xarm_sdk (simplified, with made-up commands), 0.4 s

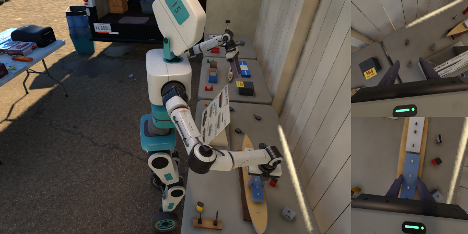R 413 -453 111, 5 21 -98, 96 -27 0, 47. L 540 264 319, 33 -24 -91, -58 -82 0, 70. Base. Camera -48 -1061 1016, 10 79 -61, 99 -12 0
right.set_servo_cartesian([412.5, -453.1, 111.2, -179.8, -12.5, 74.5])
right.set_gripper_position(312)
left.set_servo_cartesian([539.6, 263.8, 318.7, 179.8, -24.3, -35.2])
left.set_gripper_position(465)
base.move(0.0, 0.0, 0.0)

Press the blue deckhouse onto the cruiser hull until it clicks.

right.set_servo_cartesian([409.8, -454.2, 109.4, -179.8, -12.5, 75.0])
right.set_gripper_position(241)
